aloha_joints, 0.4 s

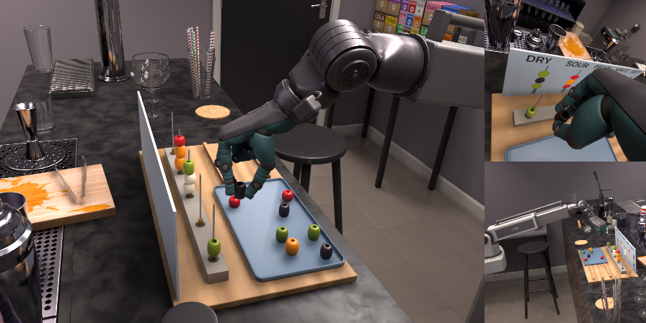R joints 14 100 186 -20 -68 47, 782 -228 141, 11 8 -99, 56 -83 0, 11, tips 15 34 122, 24 60 122, 6 60 123, -8 29 68, -17 31 60. Torso joints 699. Base. Camera 1088 220 471, -50 -73 -47, -84 55 4
[0.246, 1.750, 0.186, -0.351, -1.193, 0.814, 0.12, 0.015, 0.034, 0.122, 0.024, 0.060, 0.122, 0.006, 0.060, 0.123, -0.008, 0.029, 0.068, -0.017, 0.031, 0.060, 0.699, 0.000, 0.000, 0.000]

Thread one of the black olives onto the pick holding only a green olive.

[0.225, 1.755, 0.230, -0.360, -1.202, 0.834, 0.00, 0.016, 0.041, 0.120, 0.023, 0.056, 0.121, 0.006, 0.056, 0.122, -0.008, 0.029, 0.066, -0.016, 0.031, 0.060, 0.699, 0.000, 0.000, 0.000]
